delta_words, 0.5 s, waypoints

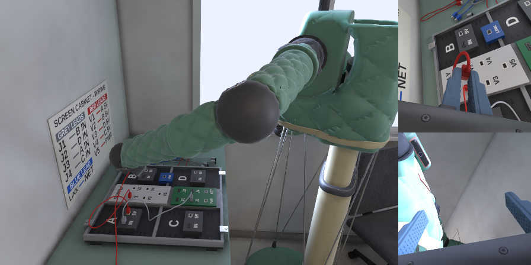R 398 486 1448, -40 -86 -31, -78 14 60, 110. L -238 572 947, -3 63 78, 78 50 -38, 11. Base. Camera 1664, 0 41 91, 100 -1 0

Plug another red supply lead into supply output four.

R right 0 L right 11 down 25 away 40 tipnear 15 cw 47 tipleft 15 close 11 B500500500
